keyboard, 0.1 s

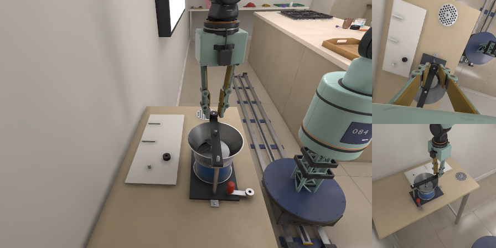R 85 340 524, -1 100 0, 99 1 13, 34. Camera 527, -1 60 80, 100 2 0

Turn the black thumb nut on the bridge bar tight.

> q9
